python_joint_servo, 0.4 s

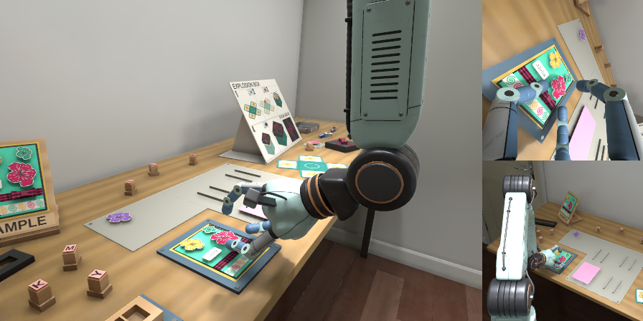R joints -24 44 135 33 -61 60, 469 105 45, 81 -13 -57, 15 -90 41, 51, tips 0 -34 147, 29 17 147, -29 17 147. Torso joints 286. Base. Camera 288 511 308, 38 -87 -31, -91 -41 2
arm.servo_j([-0.424, 0.774, 2.349, 0.574, -1.073, 1.056])
arm.gripper.move(0.051)
arm.move_thumb(0.000, -0.034, 0.147)
arm.move_index(0.029, 0.017, 0.147)
arm.move_middle(-0.029, 0.017, 0.147)
torso.move(0.286)
base.move(0.000, 0.000, 0.000)

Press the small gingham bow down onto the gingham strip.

arm.servo_j([-0.424, 0.762, 2.354, 0.576, -1.066, 1.052])
arm.move_thumb(0.000, -0.033, 0.147)
arm.move_middle(-0.030, 0.017, 0.147)
